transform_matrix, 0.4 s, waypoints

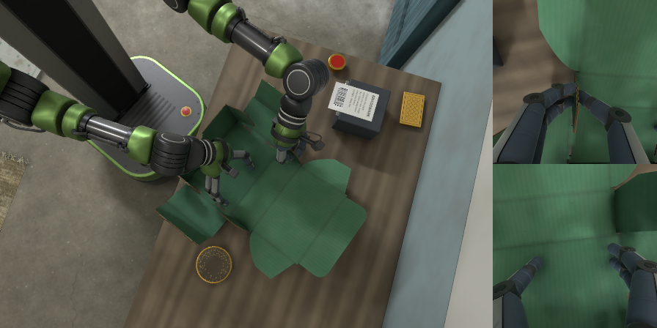R 595 -28 21, 54 -5 -84, -2 -100 5, 98, tips 0 -58 145, 12 56 147, -12 59 145. L 663 116 60, 27 -5 -96, 0 -100 5, 0, tips 0 9 144, 12 -6 145, -12 -6 147. Base. Camera 710 -117 929, -14 15 -98, 78 63 -1
right matrix: 0.842 -0.023 0.539 0.595 0.007 -0.999 -0.054 -0.028 0.540 0.049 -0.840 0.021; gripper: 0.098; thumb: 0.000 -0.058 0.145; index: 0.012 0.056 0.147; middle: -0.012 0.059 0.145
left matrix: 0.963 -0.003 0.268 0.663 0.010 -0.999 -0.047 0.116 0.268 0.048 -0.962 0.060; gripper: 0.000; thumb: 0.000 0.009 0.144; index: 0.012 -0.006 0.145; middle: -0.012 -0.006 0.147
base: 0.000 0.000 0.000

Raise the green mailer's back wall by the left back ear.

right matrix: 0.849 -0.025 0.528 0.593 0.013 -0.998 -0.068 -0.030 0.529 0.065 -0.846 0.008; gripper: 0.097; index: 0.012 0.057 0.147; middle: -0.012 0.057 0.146
left matrix: 0.858 -0.006 0.513 0.628 0.007 -1.000 -0.023 0.115 0.513 0.024 -0.858 0.068; thumb: 0.000 -0.009 0.135; index: 0.012 0.009 0.138; middle: -0.012 0.011 0.138
